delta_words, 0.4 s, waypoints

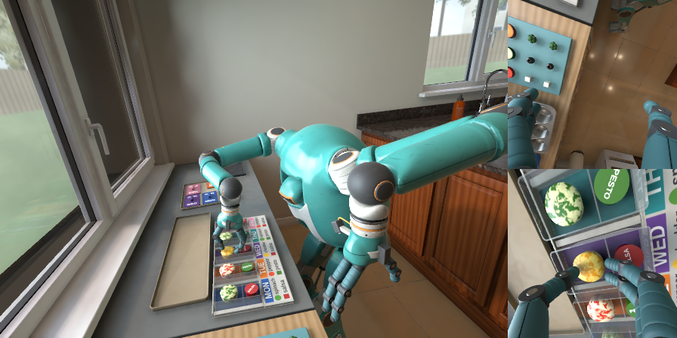R -140 557 735, -15 99 2, 98 15 -11, 36, tips 0 -27 146, 12 26 146, -12 26 146. L 180 413 370, 1 100 -2, 92 -1 40, 126, tips 0 83 141, 12 -82 142, -12 -82 142. Base. Camera 604, -3 34 94, 100 9 0

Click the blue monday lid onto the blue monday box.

R left 6 away 2 open 1t500500500i500500500m500500500 L right 0t500500501i500499500m500499500 B500500500
